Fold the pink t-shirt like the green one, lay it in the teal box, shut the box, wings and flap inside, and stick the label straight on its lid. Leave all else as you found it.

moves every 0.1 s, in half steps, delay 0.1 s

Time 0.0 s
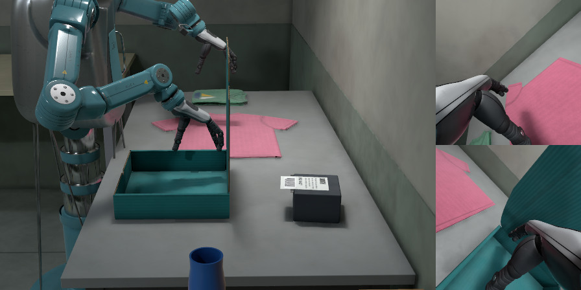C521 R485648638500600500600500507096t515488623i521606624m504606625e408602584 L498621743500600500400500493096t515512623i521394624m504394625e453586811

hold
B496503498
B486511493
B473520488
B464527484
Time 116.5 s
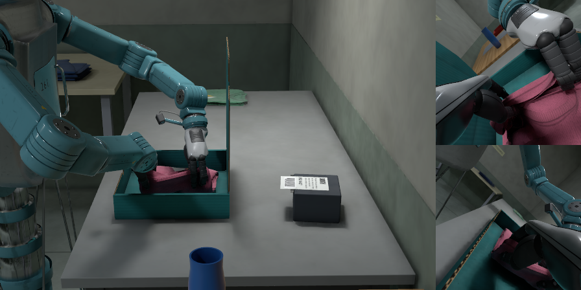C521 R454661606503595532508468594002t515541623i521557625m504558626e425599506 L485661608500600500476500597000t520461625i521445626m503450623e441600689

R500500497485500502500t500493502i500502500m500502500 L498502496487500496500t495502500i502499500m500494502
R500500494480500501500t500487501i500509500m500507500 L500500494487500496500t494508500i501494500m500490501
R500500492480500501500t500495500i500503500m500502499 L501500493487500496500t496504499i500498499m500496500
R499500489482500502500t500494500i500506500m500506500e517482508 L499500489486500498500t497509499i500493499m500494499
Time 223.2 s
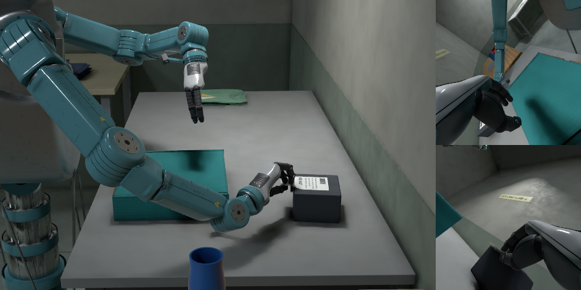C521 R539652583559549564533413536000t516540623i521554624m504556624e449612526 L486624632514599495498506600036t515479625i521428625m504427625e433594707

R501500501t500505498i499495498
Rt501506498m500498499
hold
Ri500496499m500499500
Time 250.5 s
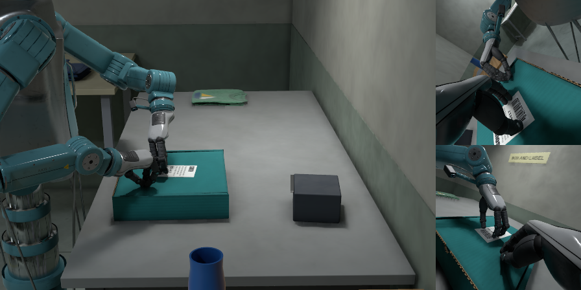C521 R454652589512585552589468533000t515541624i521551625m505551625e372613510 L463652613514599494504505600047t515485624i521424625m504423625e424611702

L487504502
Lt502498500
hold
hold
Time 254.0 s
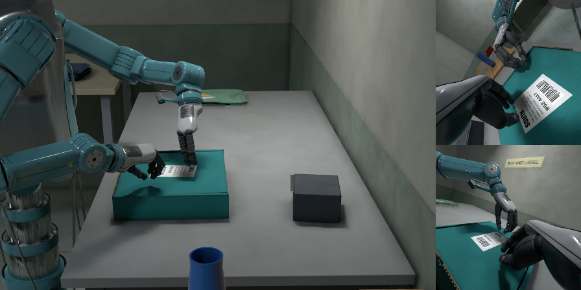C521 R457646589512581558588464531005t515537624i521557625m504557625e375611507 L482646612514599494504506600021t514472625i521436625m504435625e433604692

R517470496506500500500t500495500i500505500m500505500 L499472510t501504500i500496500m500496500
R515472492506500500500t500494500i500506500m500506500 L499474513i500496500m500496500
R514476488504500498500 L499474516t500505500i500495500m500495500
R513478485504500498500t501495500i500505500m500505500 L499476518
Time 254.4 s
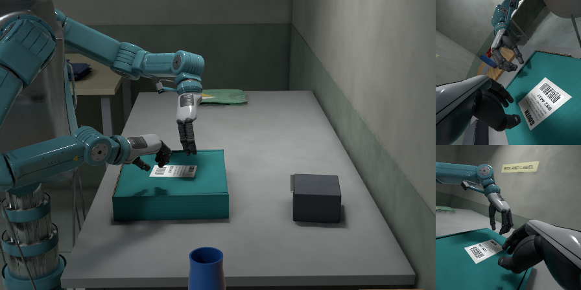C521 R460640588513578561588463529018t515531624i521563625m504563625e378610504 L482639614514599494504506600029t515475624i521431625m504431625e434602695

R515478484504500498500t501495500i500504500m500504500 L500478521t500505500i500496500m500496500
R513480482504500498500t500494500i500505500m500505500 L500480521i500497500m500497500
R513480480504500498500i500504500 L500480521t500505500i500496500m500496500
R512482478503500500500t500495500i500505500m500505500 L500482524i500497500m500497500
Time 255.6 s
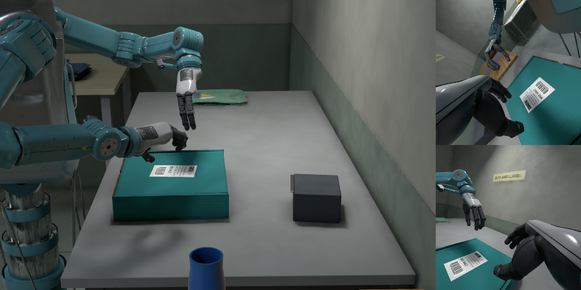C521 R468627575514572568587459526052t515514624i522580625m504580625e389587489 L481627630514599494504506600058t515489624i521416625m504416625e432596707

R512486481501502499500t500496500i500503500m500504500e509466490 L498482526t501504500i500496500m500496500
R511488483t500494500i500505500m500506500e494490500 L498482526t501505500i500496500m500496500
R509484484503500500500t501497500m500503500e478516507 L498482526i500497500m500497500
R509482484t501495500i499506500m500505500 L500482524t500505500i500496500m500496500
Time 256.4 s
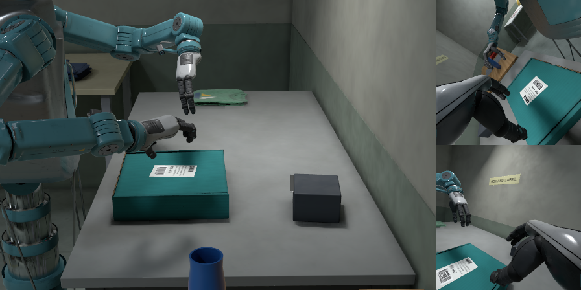C521 R473620568515571569587457525074t515503624i521591625m504591625e386586489 L481619641514599494504506600078t515500624i521406626m504406625e429592715

R509486481t500496500i500503500m500503500e488526513 L498484528t500504500i500496500m500496500
R508486483t500494500i500506500m500506500e489524512 L500484530t500505500i500495500m500495500
R508488483501500499500t500497500i500504500e495520512 L500484530t500504500m500496500
R509488481t500495500i500506500m500506500 L499484531t500504500i500496500m500496500
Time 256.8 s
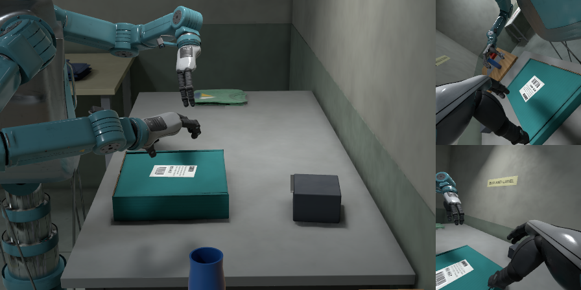C521 R474617564515570570587457524086t515496624i521598625m504597625e383592492 L480616647514599494504506600090t515506624i521400625m504401625e428591718

R509488481503500500500i500503500 L499484531t500504500i500496500m500496500
R506488481t500495499i500504499m500506500 L499486531t500503499i500496499m500496500
R505490483i500503499 L498488528t500504499i500497499m500496500
R505492486t500496499i500504499m500504500 L500490521t500503499
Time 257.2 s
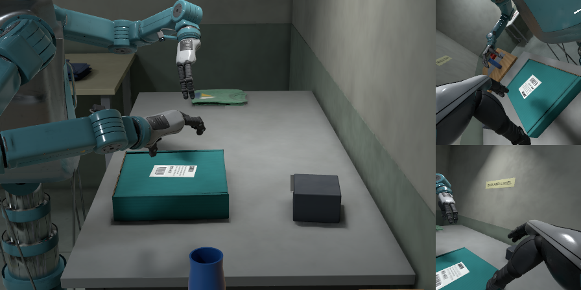C521 R476615560515569571587456524096t515491624i521603625m504603625e382594494 L480612654514599494504506600096t515510624i521396625m504396625e426589722

R505496491 L501494514
hold
R500500500 L499500501
hold
hold
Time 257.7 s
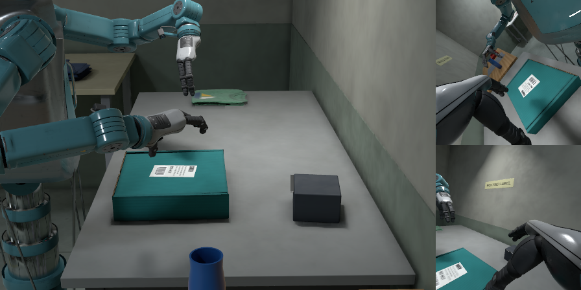C521 R477614559515569571587456524096t515488623i521606624m504606625e382595494 L480611656514599494504506600096t515512623i522394624m504394625e425588724

L500500500
hold
hold
hold
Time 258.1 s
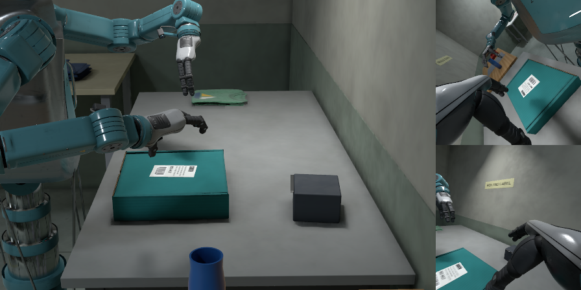C521 R477614559515569571587456524096t515488623i521606624m504606625e382595494 L480611656514599494504506600096t515512623i522394624m504394625e425588724

hold
hold
hold
hold
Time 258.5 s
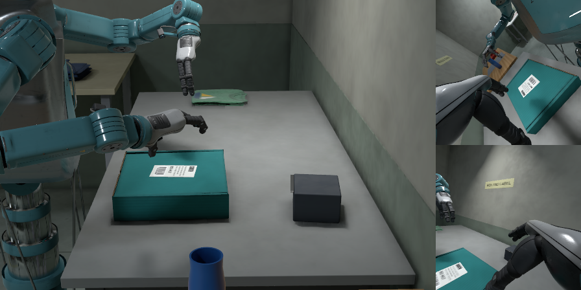C521 R477614559515569571587456524096t515488623i521606624m504606625e382595494 L480611656514599494504506600096t515512623i522394624m504394625e425588724

done
